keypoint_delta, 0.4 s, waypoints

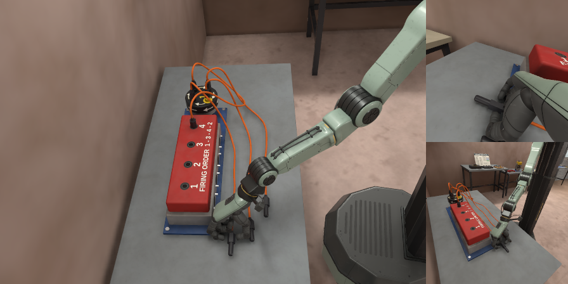R -51 1149 642, 6 92 -38, -99 10 7, 19, tips 22 29 129, 23 83 130, 8 52 89, -14 49 79. Camera 1969, -7 73 68, 100 9 0

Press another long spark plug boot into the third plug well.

R500505502497499500507499499t500505500i500495500m500500500r500500500
